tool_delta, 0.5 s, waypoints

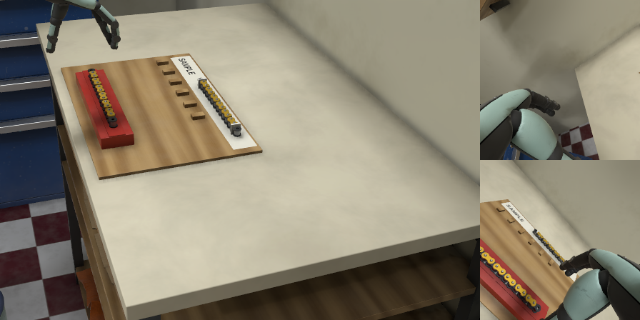R -242 429 1016, 0 100 0, 94 0 35, 81, tips 13 -11 103, 18 89 104, 3 90 105. L -416 251 1427, 0 100 0, -73 0 -69, 81, tips 13 10 103, 18 -89 104, 3 -90 105. Camera 1426, 2 54 84, 100 -4 0

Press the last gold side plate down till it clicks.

done
